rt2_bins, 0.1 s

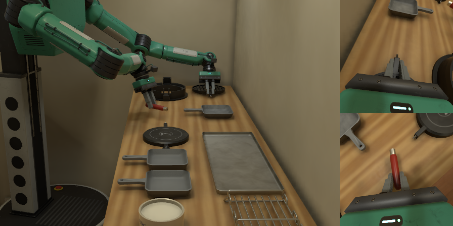R 506 30 53, 40 -18 -90, -32 -95 4, 20. L 710 411 23, 18 -71 -68, -97 -25 0, 16. Base. Camera 1018 -1766 617, -22 93 -31, 97 24 1

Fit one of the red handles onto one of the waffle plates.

0 132 130 139 123 133 140 255 129 116 133 120 126 127 255 128 128 128
